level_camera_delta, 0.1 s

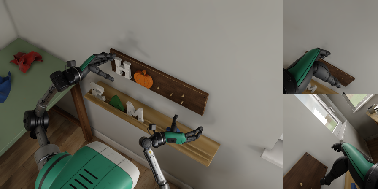R 208 1174 765, 58 7 81, 81 -6 -58, 96, tips 15 -18 120, 21 111 121, 4 111 123, -13 111 119, -28 109 99. L -126 903 860, 94 34 5, 0 13 -99, 96, tips 15 12 123, 21 -106 124, 4 -106 125, -13 -107 122, -28 -104 102. Base. Camera 1428, 0 78 62, 100 0 0

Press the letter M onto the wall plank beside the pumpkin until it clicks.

R498500502500500500500t500500500i500500500m500500500r500500500l499501500 L497501503500500500500
